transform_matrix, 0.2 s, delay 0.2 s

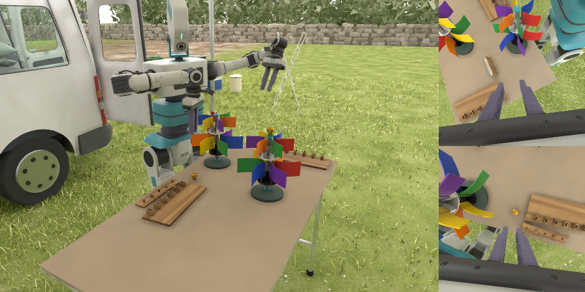R 369 -178 1036, -6 -1 -100, 40 -92 -1, 20. L 399 341 1159, -2 -42 -91, -100 5 1, 38. Base. Camera 1439 -1085 1527, -65 66 -38, 71 70 -1
right matrix: 0.916 0.395 -0.064 0.369 0.395 -0.918 -0.013 -0.178 -0.064 -0.014 -0.998 1.036; gripper: 0.020
left matrix: -0.040 -0.999 -0.025 0.399 -0.906 0.047 -0.421 0.341 0.422 0.006 -0.907 1.159; gripper: 0.038
base: 0.000 0.000 0.000

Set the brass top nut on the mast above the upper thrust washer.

right matrix: 0.760 0.649 -0.025 0.373 0.649 -0.760 -0.015 -0.187 -0.029 -0.005 -1.000 0.965
